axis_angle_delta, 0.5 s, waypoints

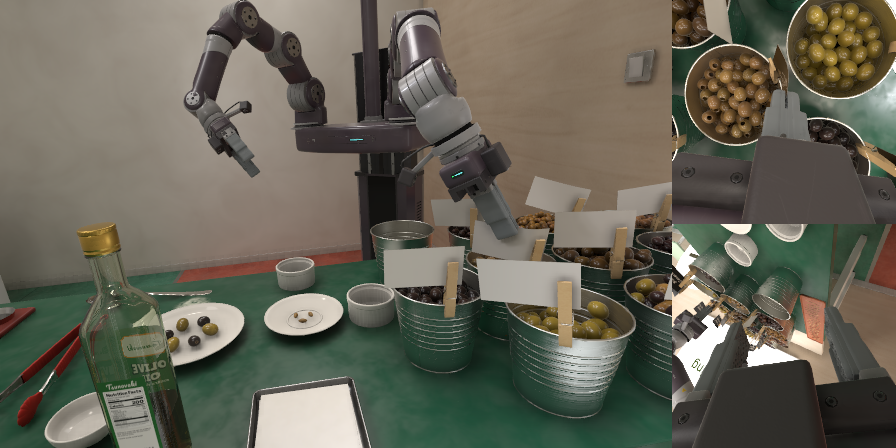R 456 -45 270, -3 73 -68, -61 -55 -57, 72. L 514 569 202, -16 46 -87, 99 4 -17, 0. Camera 1052 690 376, -75 -60 -29, -61 79 -7

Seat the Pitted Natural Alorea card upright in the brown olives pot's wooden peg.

right position: 0.0 0.0 0.0
left position: -0.1 0.0 0.0; rotation: -0.62 0.78 -0.05 0.1; gripper: 3.0
